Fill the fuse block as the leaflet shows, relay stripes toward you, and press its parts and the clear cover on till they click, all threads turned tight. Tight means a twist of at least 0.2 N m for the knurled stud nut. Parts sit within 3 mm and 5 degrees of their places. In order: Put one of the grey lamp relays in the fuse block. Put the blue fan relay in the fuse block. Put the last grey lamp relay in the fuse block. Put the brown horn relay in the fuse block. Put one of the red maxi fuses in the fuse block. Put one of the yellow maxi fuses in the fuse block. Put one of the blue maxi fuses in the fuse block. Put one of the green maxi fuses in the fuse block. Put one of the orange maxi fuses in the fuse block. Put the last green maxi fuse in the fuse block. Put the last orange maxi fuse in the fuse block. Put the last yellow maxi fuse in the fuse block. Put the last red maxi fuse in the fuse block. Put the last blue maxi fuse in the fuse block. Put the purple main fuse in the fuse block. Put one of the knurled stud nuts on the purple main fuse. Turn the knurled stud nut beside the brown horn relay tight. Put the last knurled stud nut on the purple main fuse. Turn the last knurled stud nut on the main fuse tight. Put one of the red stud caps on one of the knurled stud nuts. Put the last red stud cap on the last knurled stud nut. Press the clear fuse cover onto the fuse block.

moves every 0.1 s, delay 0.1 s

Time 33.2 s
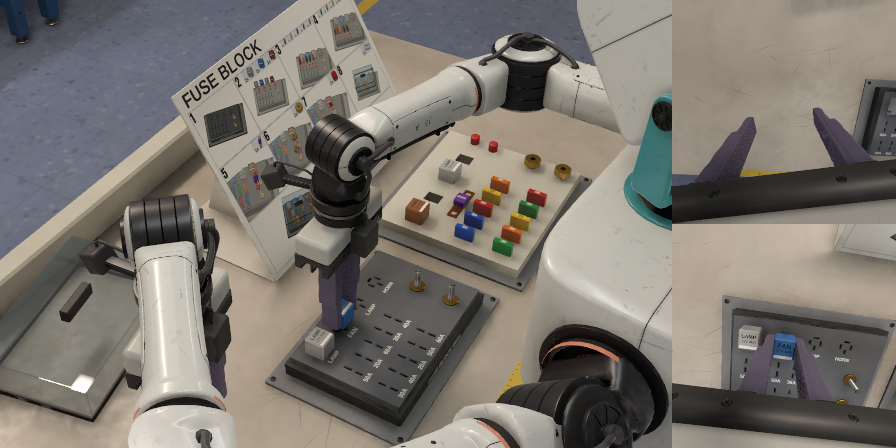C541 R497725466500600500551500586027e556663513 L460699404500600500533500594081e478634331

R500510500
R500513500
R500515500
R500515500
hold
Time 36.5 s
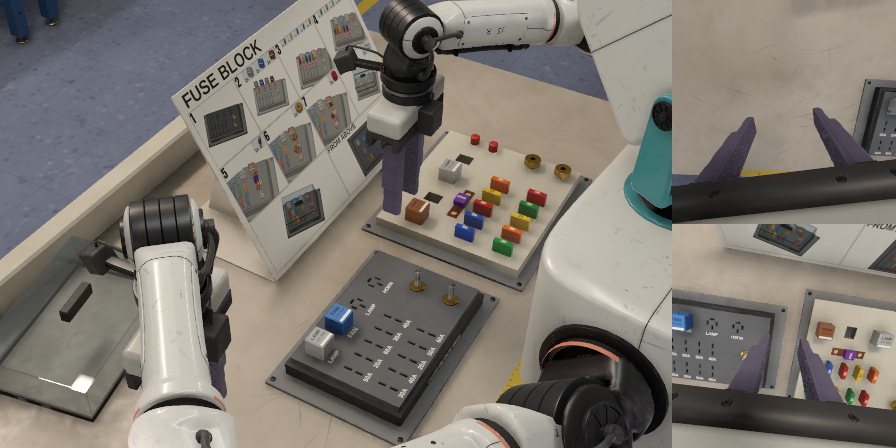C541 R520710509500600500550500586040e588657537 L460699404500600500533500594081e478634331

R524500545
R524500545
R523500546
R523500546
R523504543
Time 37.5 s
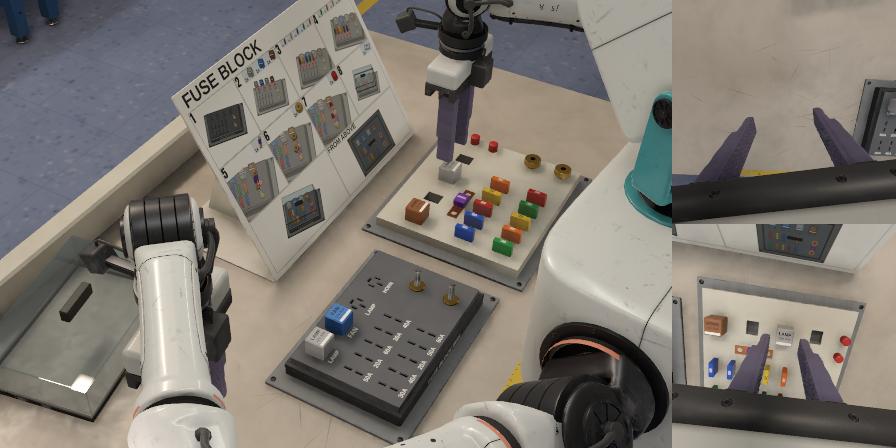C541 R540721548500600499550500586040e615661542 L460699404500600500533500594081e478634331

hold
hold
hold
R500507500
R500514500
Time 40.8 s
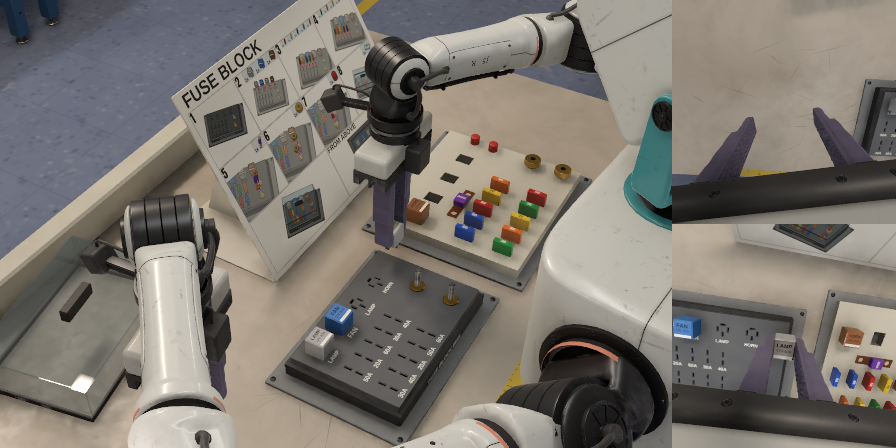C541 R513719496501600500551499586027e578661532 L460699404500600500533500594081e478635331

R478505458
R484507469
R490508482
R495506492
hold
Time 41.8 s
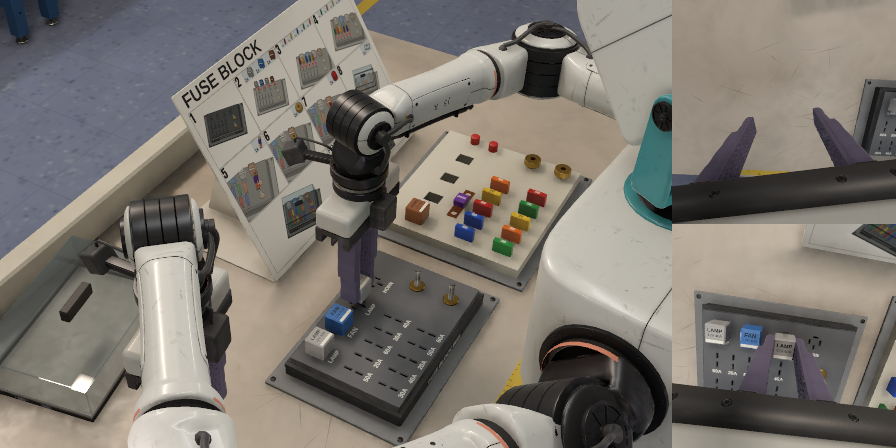C541 R503723476500600500551500586027e563663521 L460699404500600500533500594081e478635331

R500507501
R500508500
R500509500
R500513500
R500515500
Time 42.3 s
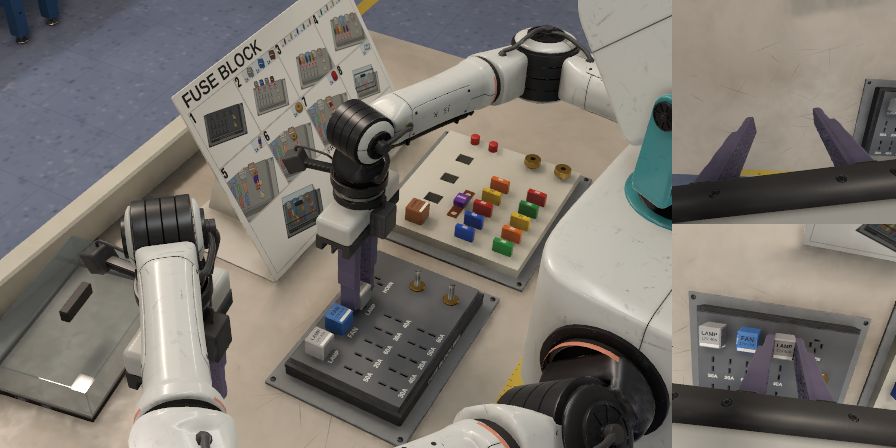C541 R503726477500600500551500586027e563664521 L460699404500600500533500594081e478635331

R500515500
hold
R500505500
R500499500
R500497500
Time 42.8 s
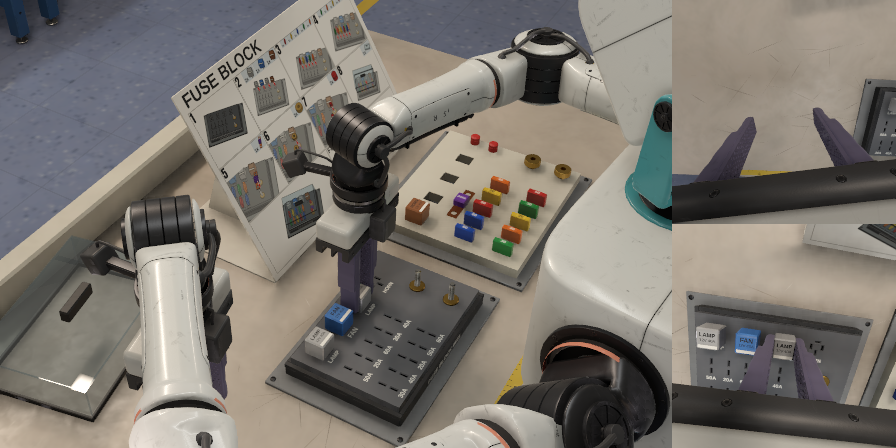C541 R503727477500600500551500586027e563665521 L460700404500600500533500594081e478635331

hold
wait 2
R500497500500500500510
R500497500500500500509
hold
hold
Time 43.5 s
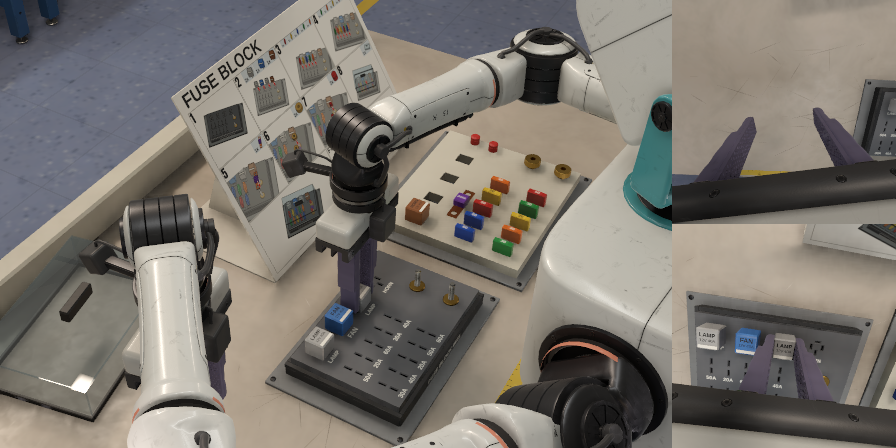C541 R503727477500600500551500586029e563665521 L460699404500600500533500594081e478635331

hold
hold
R501499499
R501492499
R500481500
R501466503
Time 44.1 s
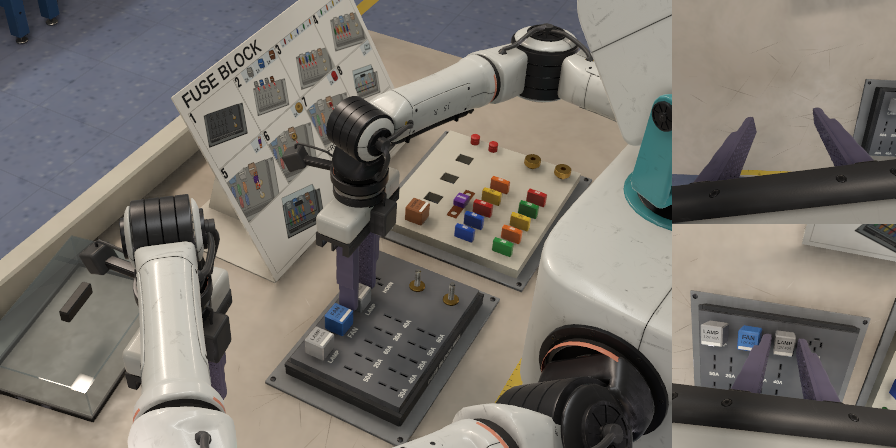C541 R503724476500600500551500586036e563664521 L460699404500600500533500594081e478635331

R504458508500500500504
R511467523
R519482539
R523494548
R524499550
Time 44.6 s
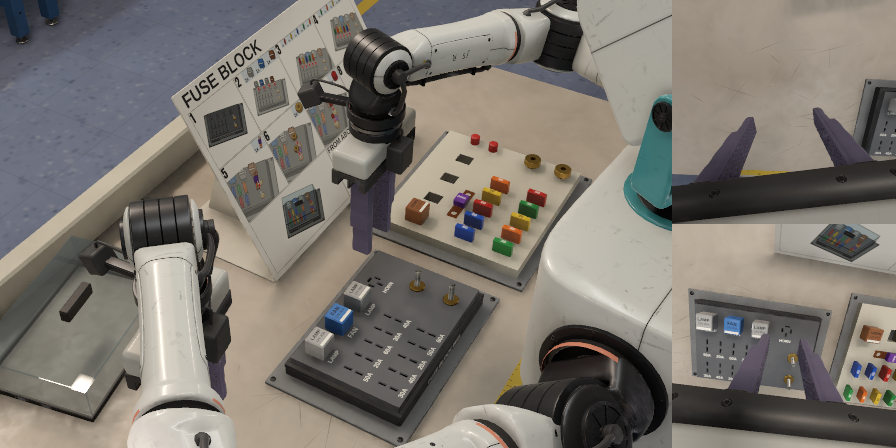C541 R509708489500600500551500586040e569656527 L460699404500600500533500594081e478635331

R524500549
R524500549
R524501550
R523504548
R517519535
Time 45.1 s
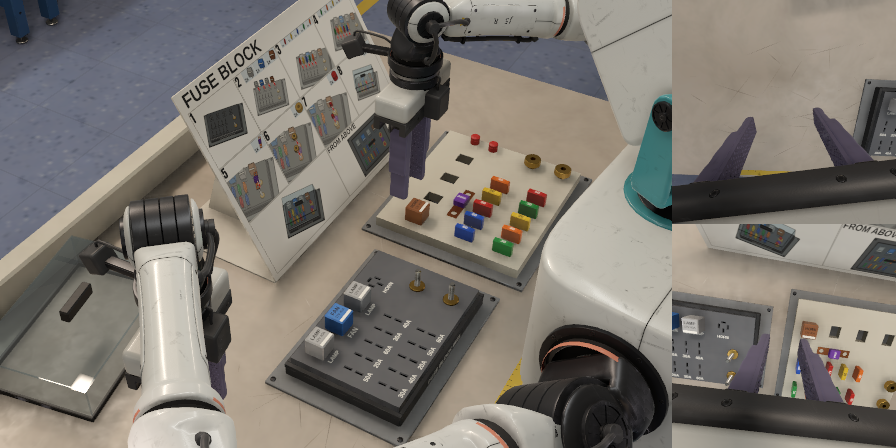C541 R522709516500600500550501586040e590657538 L460699404500600500533500594081e478635331

R510535520
R504535508
R501525503
R500512500
R500504500
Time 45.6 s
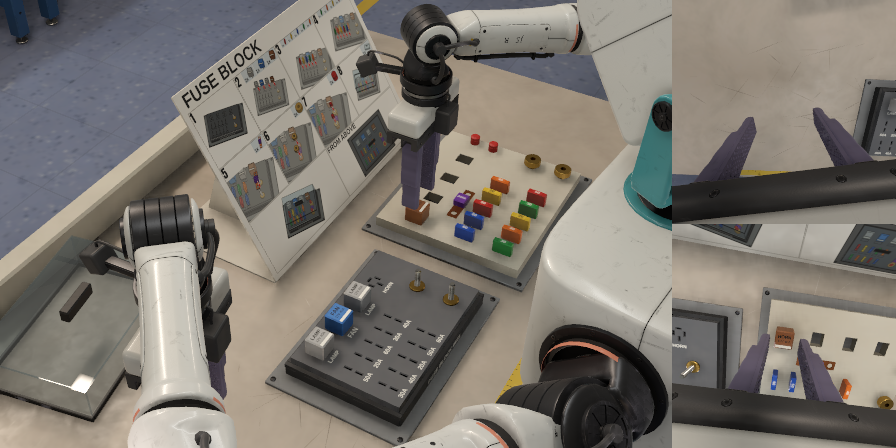C541 R526723524500600500550500586040e599663540 L460699404500600500533500594081e478635331

hold
hold
R500507499
R500515499
R500518500
R500516501
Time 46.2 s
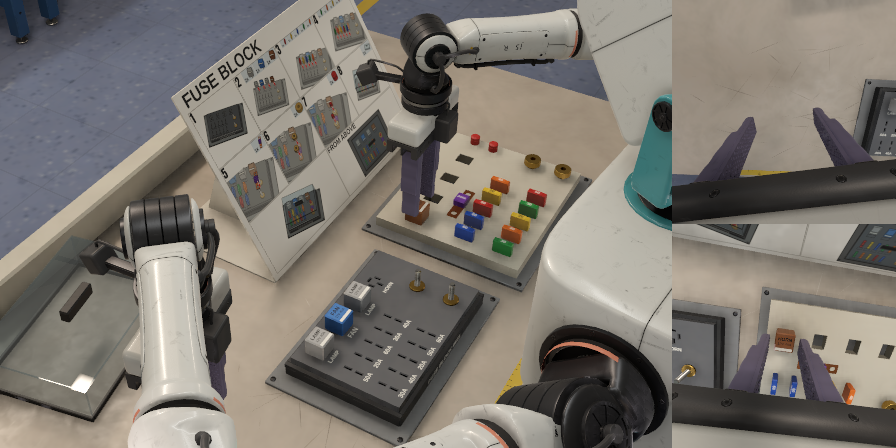C541 R526726524500600500551500586040e599665540 L460699404500600500533500594081e478635331

R500510500
hold
R500500500
R500500500500500500460
hold
hold
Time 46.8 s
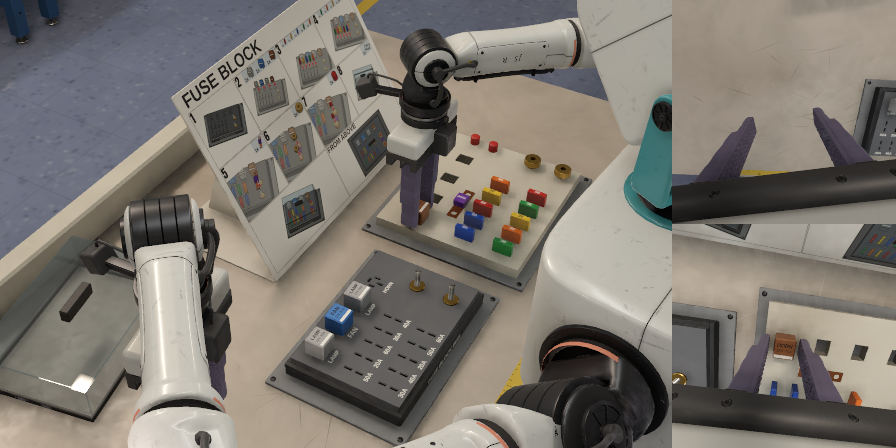C541 R526731524500600500551500586040e600667540 L460699404500600500533500594081e478635331

hold
hold
hold
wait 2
R500493500
R499485498
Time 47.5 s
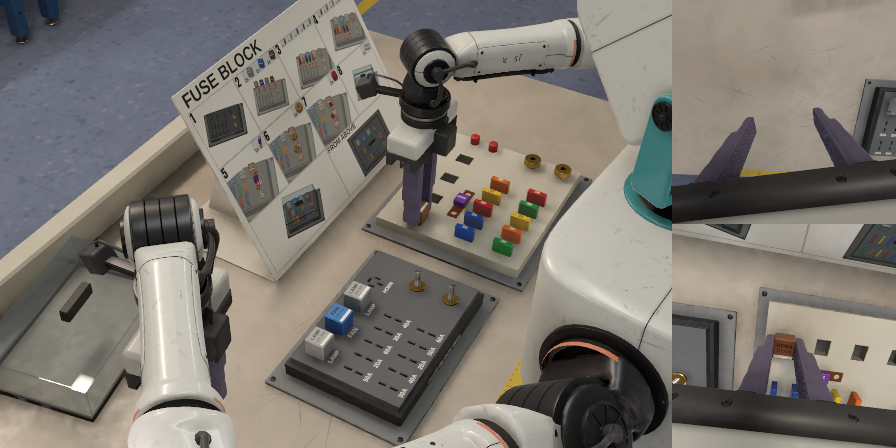C541 R526731524500600500551500586027e599667540 L460699404500600500533500594081e478635331

R494480488
R489480476
R484485465
R481492459
R481497456
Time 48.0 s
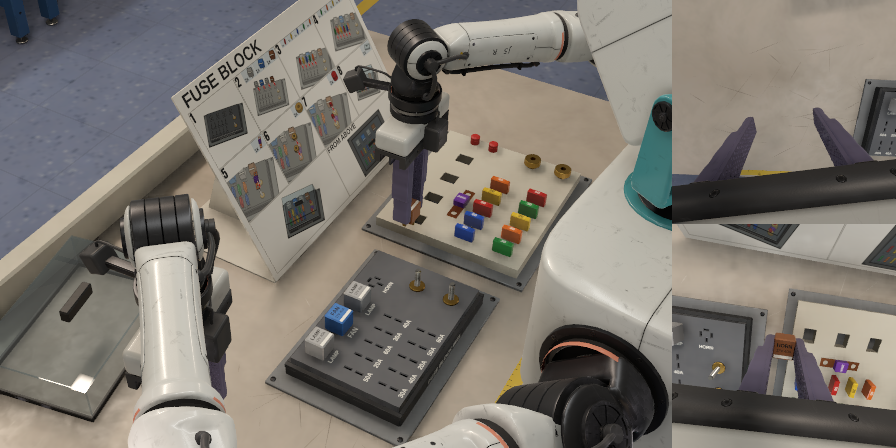C541 R520722510500600500550500586027e589664537 L460699404500600500533500594081e478635331

R481500456
R481501458e468498484
R482501462e473498485
R487501472
R492503482
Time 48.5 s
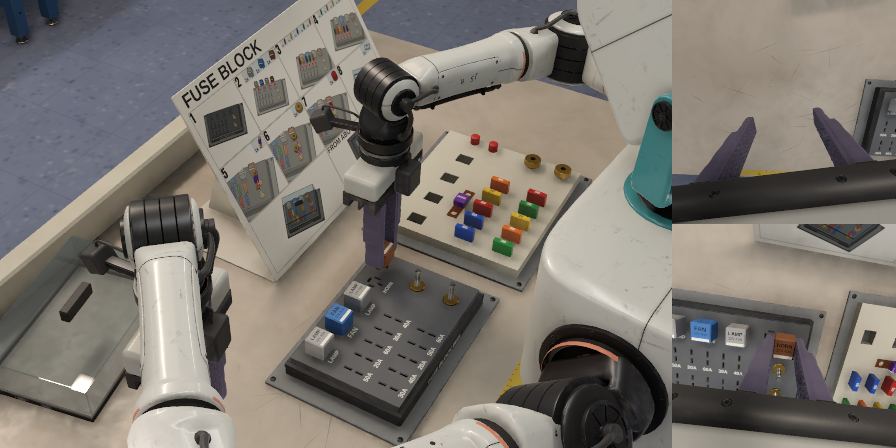C541 R511722490500600500550500586027e575663530 L460699404500600500533500594081e478635331

R496502491
hold
hold
hold
R500503501
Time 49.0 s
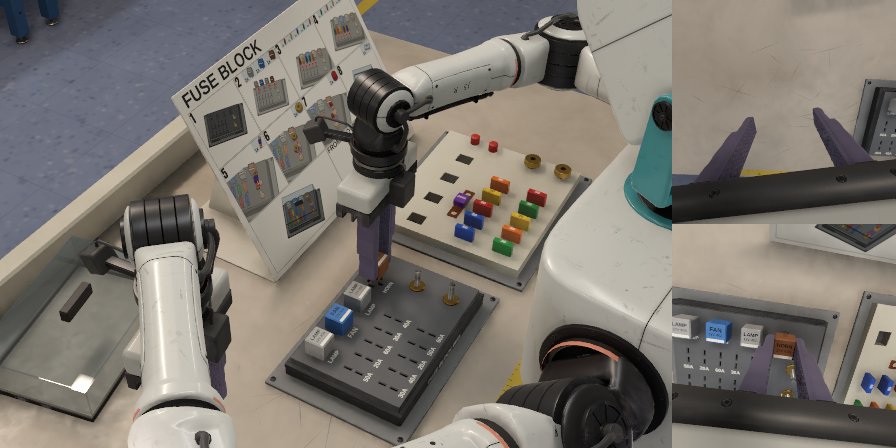C541 R509722487500600500551500586027e571664528 L460699404500600500533500594081e478635331

R500506501
R500508501
R500507500
R500508500
R500510500
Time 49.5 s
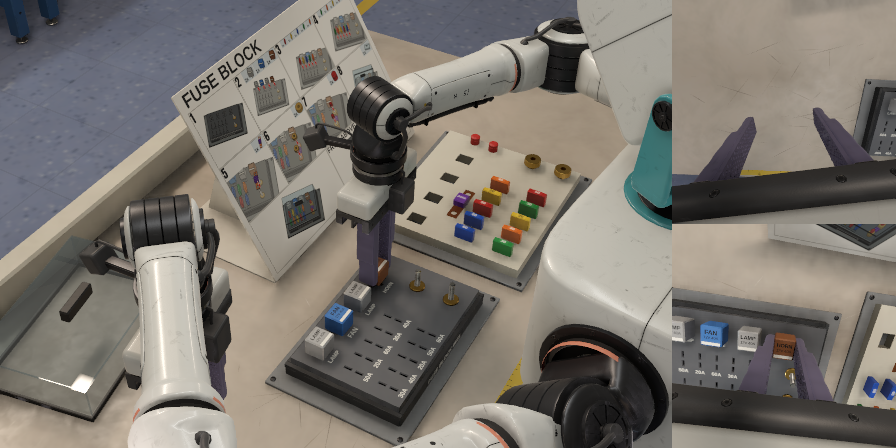C541 R509725487500600500551500586027e572665528 L460699404500600500533500594081e478635331

R500513500
R500515500
R500515500
hold
R500505500
R500499500
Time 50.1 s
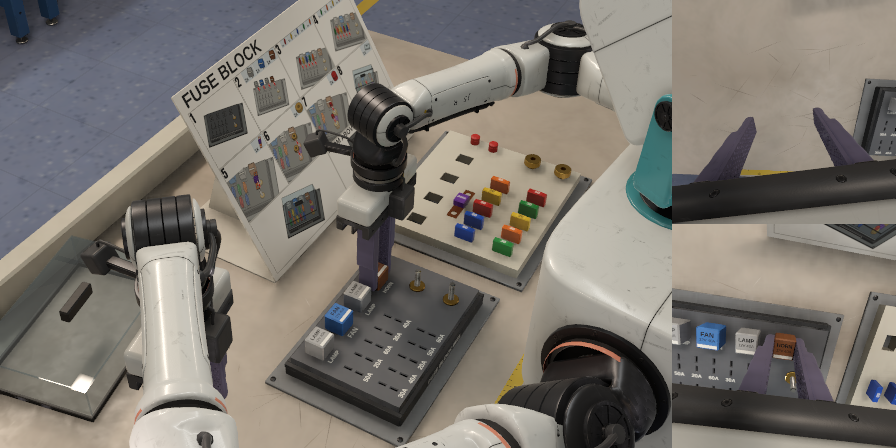C541 R509728487500600500551500586027e572666528 L460699404500600500533500594081e478635331

R500497500
hold
hold
hold
R500497500500500500510
R500497500500500500509
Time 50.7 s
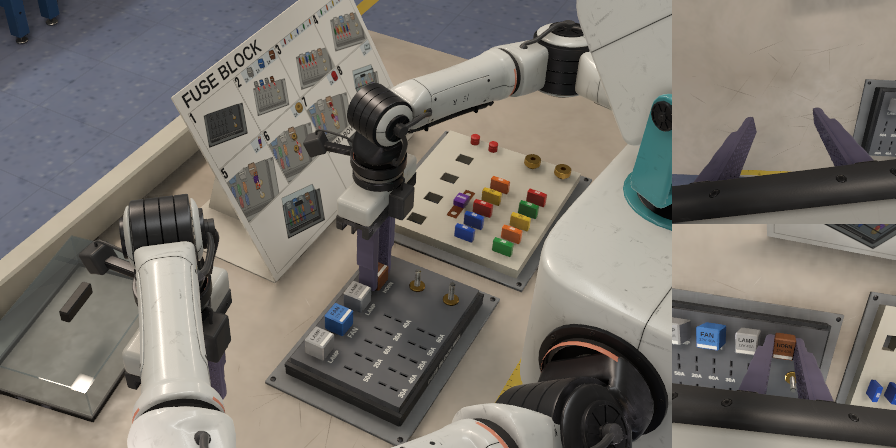C541 R509728487500600500551500586027e572666528 L460699404500600500533500594081e478635331

hold
hold
R501500500
R500494500
R500484500
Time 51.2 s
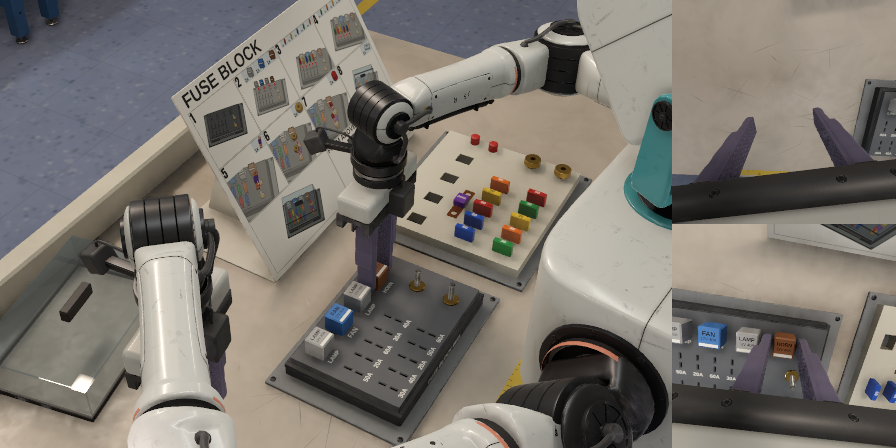C541 R509726487500600500551500586036e572666528 L460699404500600500533500594081e478635331

R502472500
R505464504500500500484
R516471516
R528484527
R535494533
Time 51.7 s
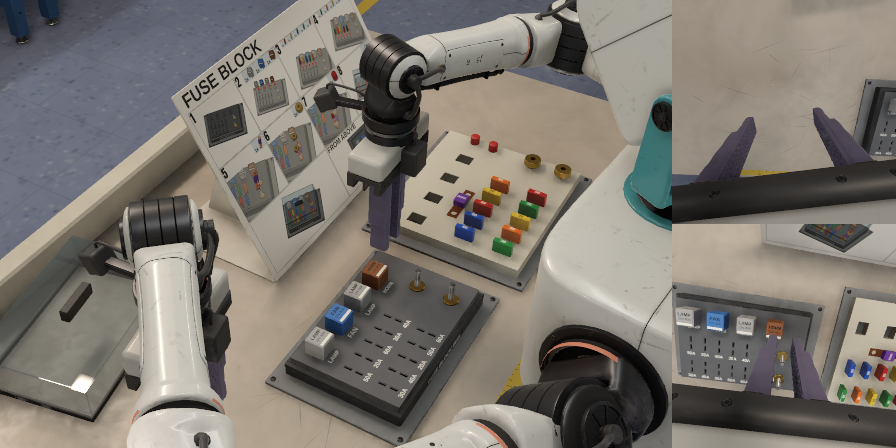C541 R514712492500600500551500586020e575659530 L460699404501600500533500594081e478635331

R536499534
R536500534
R536500535
R536501535
R536501534
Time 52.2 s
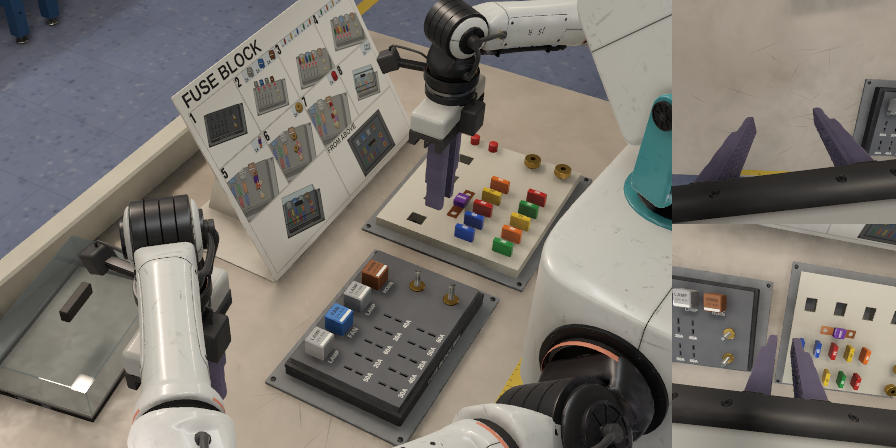C541 R534711511499600500551500586020e599660540 L460699404501600500533500594081e478635331

R536501534
R534504532
R524518523
R513532513
R505531505
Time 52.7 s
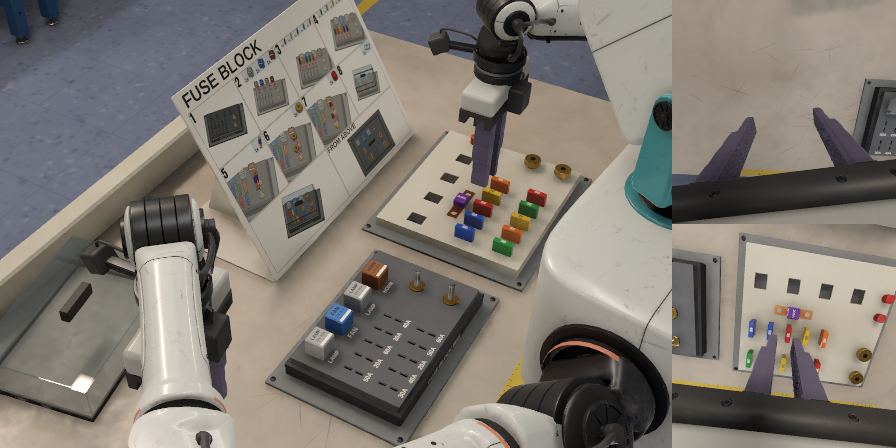C541 R550717526500600500551501586020e622661542 L460699404500600500533500594081e478635331

R501521501
R500510500
hold
hold
hold
R500506500
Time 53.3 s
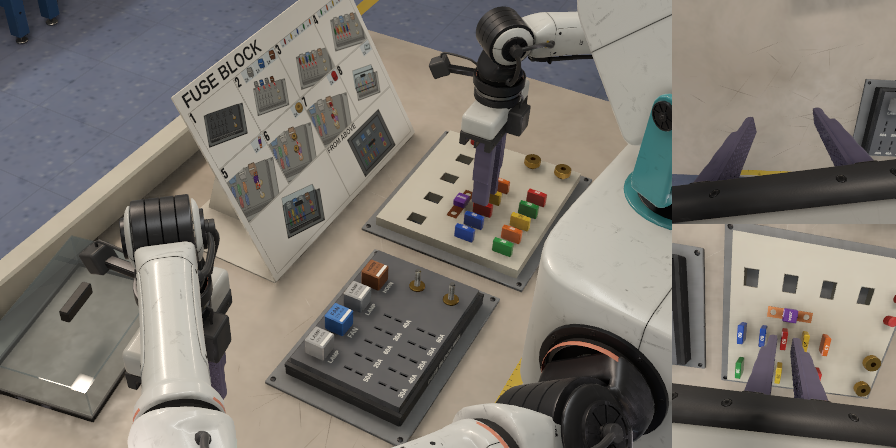C541 R551724527500600500551500586020e624664541 L460699404500600500533500594081e478635331

R500513500
R500516500e502501500
R500515500
R500508500
R500503500
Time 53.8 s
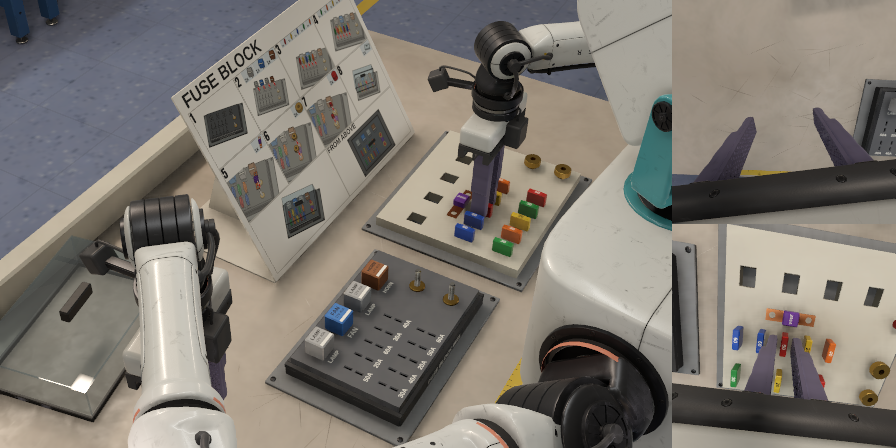C541 R551730527500600500551500586020e625665541 L460699404500600500533500594081e478635331

hold
R500500500500500500480
hold
hold
hold
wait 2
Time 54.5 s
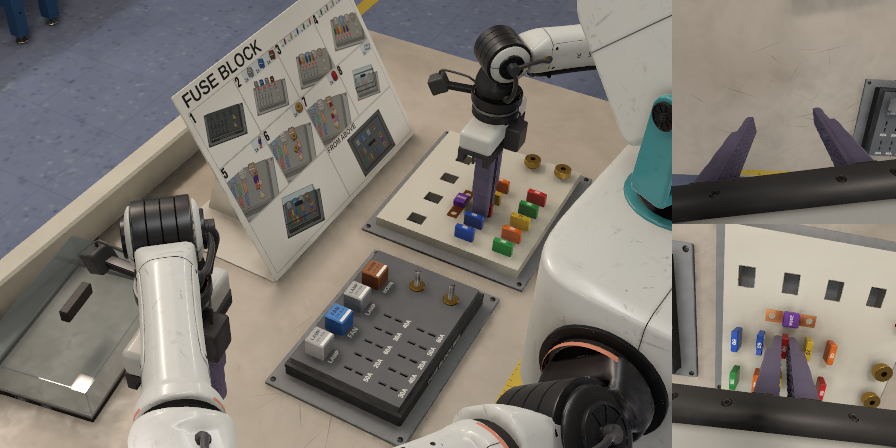C541 R551731527500600500551500586008e625666541 L460699404500600500533500594081e478635331

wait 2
R500492500
R499483499
R496471493
R491464485
R484470474
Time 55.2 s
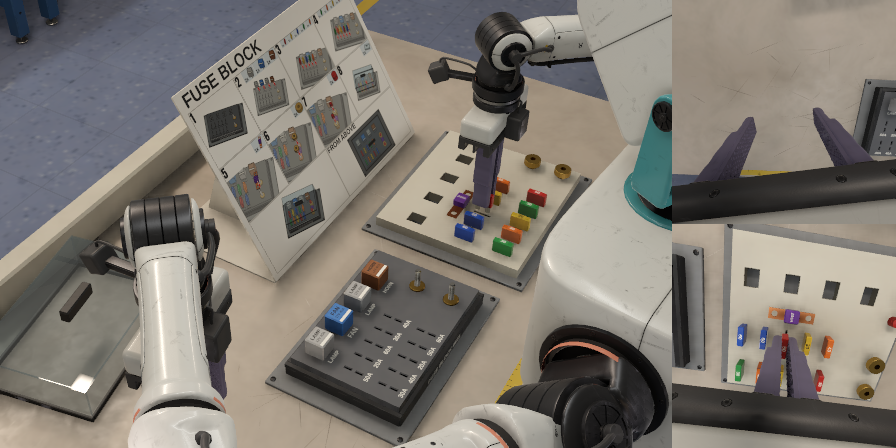C541 R550724525500600500551500586008e623664542 L460699404500600500533500594081e478635331

R477480464
R474489458
R473495457
R473499456
R473500456
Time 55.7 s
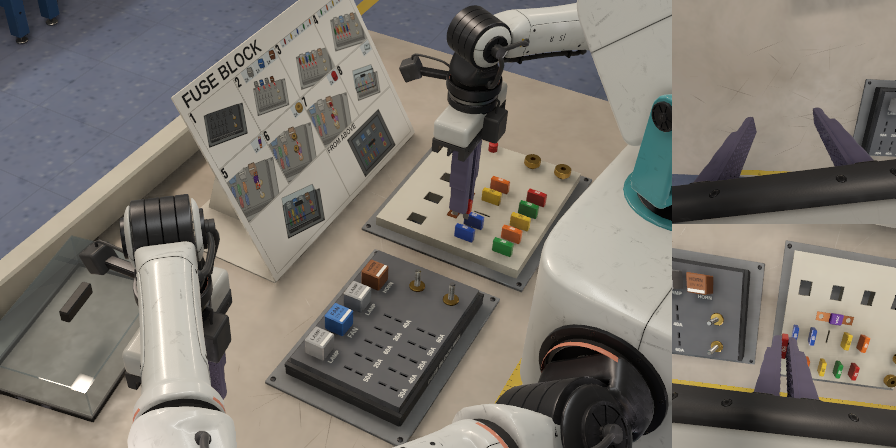C541 R538714506500600500551499586008e603661541 L460699404500600500533500594081e478635331

R473500456e456496486
R473500457
R472500457
R473501456
R473500456
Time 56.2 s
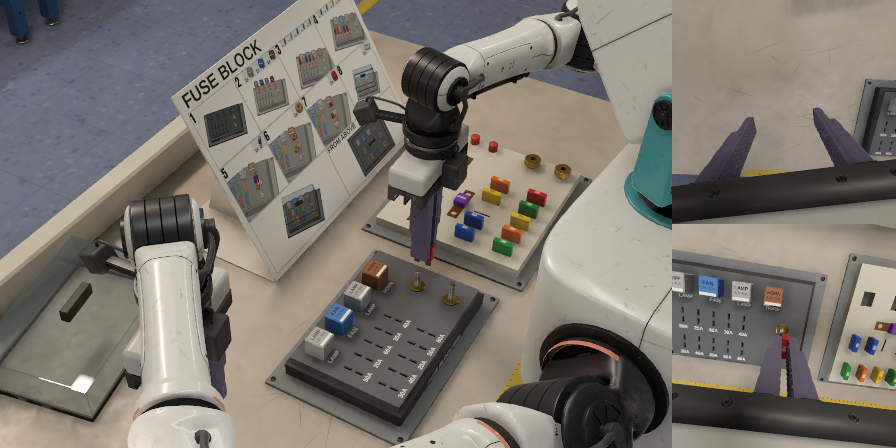C541 R523714482501600500551499586008e577660532 L460699404500600500533500594081e478634331

R473500456
R473501457
R473504457
R475509460
R478515465
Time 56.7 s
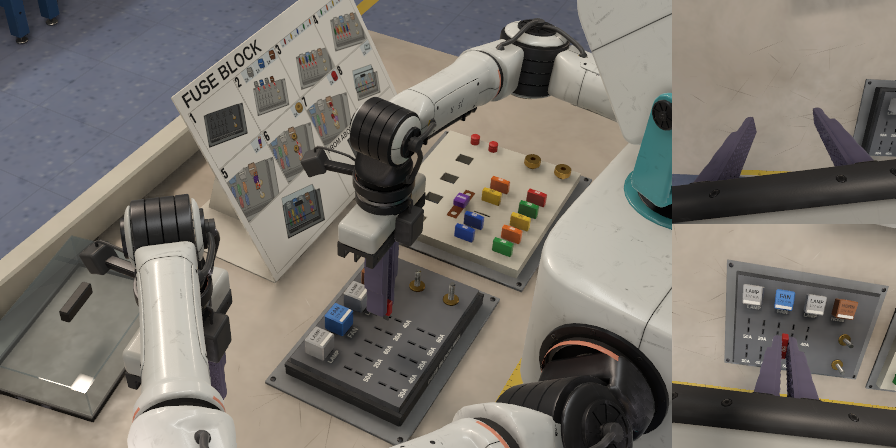C541 R508715458501600500551499586008e556659514 L460699404500600500533500594081e478634331

R485518477
R493516489
R498510497
hold
hold
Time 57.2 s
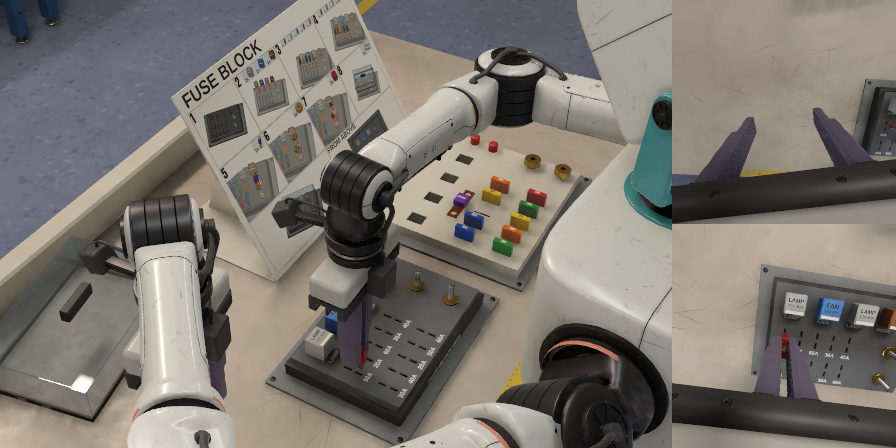C541 R502722447500600500551500586008e549662505 L460699404500600500533500594081e478635331

hold
R499503501
R499506501
R500507501
R500507501
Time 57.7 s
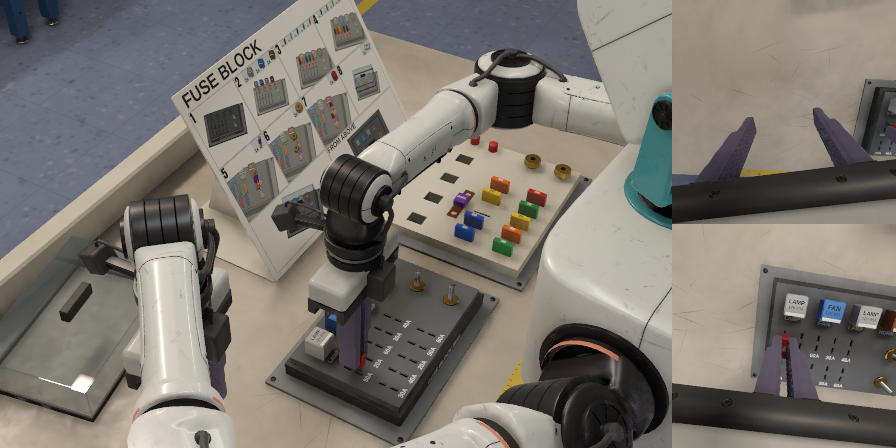C541 R501724448500600500551500586008e550663505 L460699404500600500533500594081e478635331

R500508500
R500510500
R501512500
R501512500
R500512500
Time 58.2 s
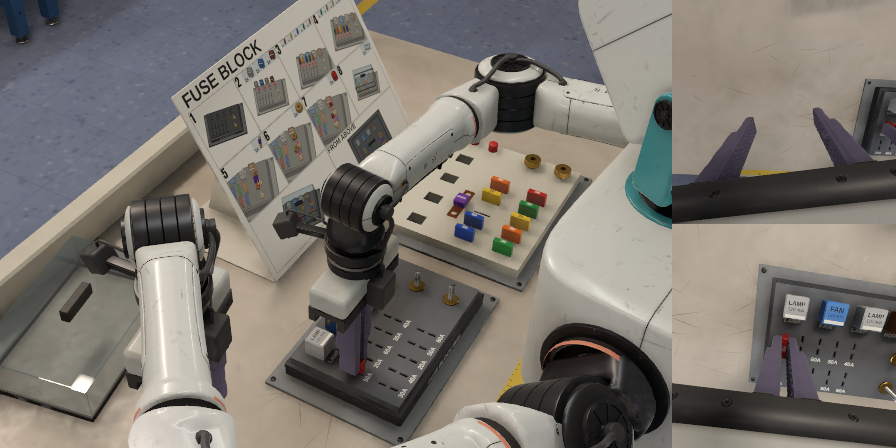C541 R501727448499600500551500586008e550664505 L460699404500600500533500594081e478634331

hold
R500504500
R500499500
R500498500
hold
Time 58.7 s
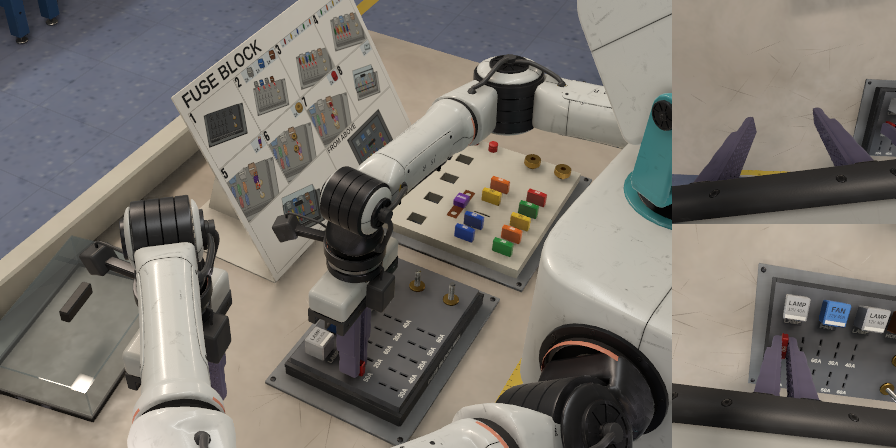C541 R501728448500600500551500586008e550665505 L460700404501600500533500594081e478635331

hold
hold
R500498500500500500510
R500498500500500500507
hold
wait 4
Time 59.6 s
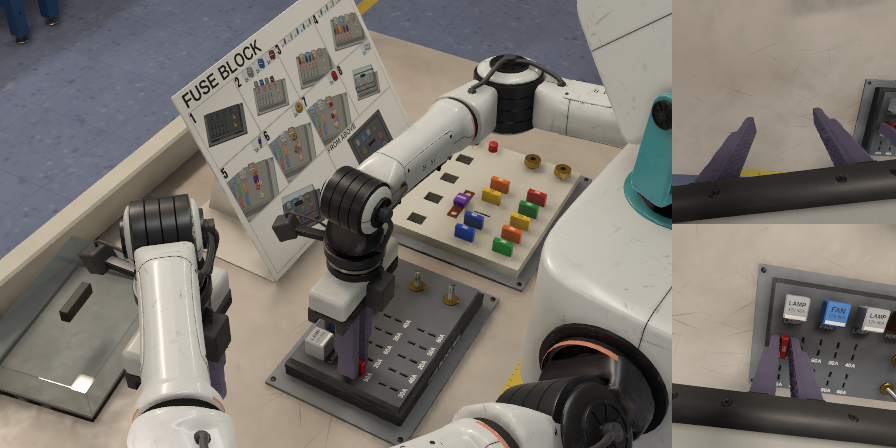C541 R501727448500600500551500586015e550665505 L460699404500600500533500594081e478635331

hold
R501499500
R501492500
R500483500
R501471502
R505463506500500500505
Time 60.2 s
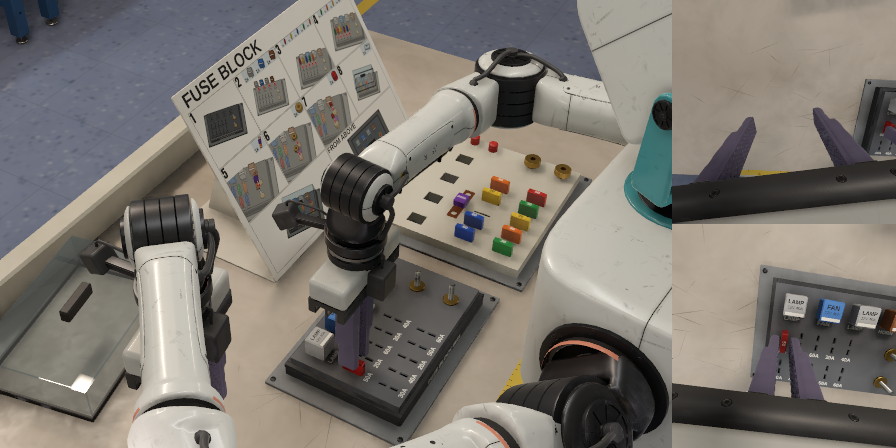C541 R502722448500600500551500586015e550663505 L460699404500600500533500594081e478635331

R517471518
R528486531e524485533 Le500500501
R533495538e531488537
R534499539e536496538
R534501539
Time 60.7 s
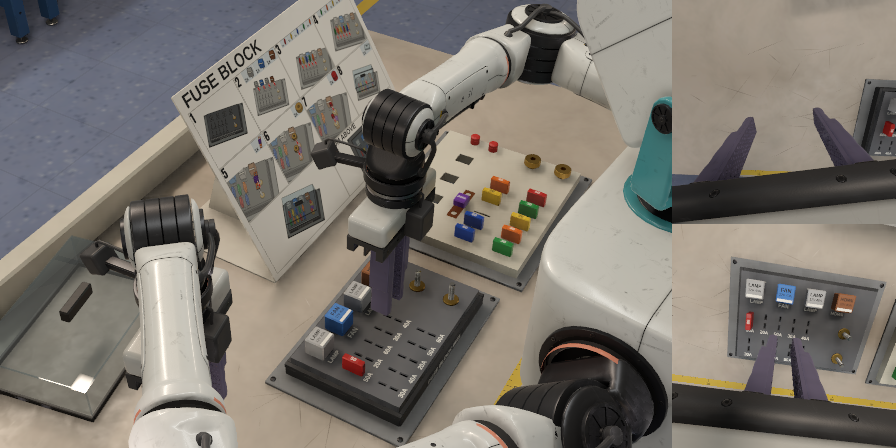C541 R514711462499600500551501586020e559654518 L460700404501600500533500594081e478635331

R534501539
R535502539
R534500539
R534500539
R534501539
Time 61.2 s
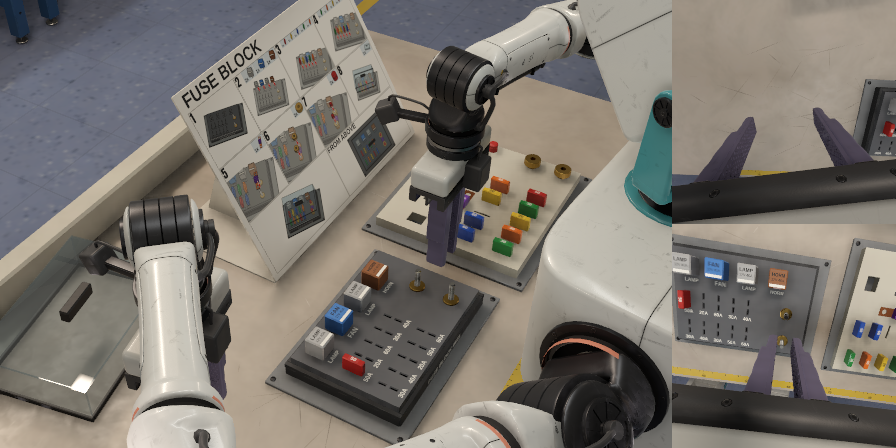C541 R532711483499600500551501586020e582656535 L460699404501600500533500594081e478634331

R534501539
R534500539
R534500538
R534500538
R534500539
